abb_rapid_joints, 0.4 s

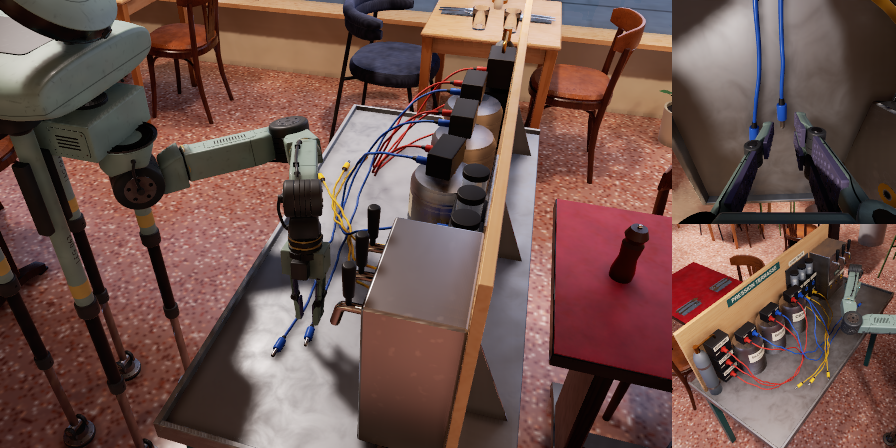R joints -42 93 76 112 -97 -91 16, 681 -148 73, 7 -18 -98, 100 6 6, 26. Torso joints 570. Base. Camera 978 -901 922, -24 75 -62, 95 30 0
MoveAbsJ [-42.4,92.9,76.0,111.9,-97.5,-90.6,16.0], vmax, fine, tool0;
g_MoveTo 25.5;
Set_torso [570.3];
Set_base [0.0,0.0,0.0];

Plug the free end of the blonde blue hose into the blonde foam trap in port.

MoveAbsJ [-44.8,89.5,81.0,114.7,-92.3,-87.1,16.2], vmax, fine, tool0;
Set_base [0.2,0.0,0.0];
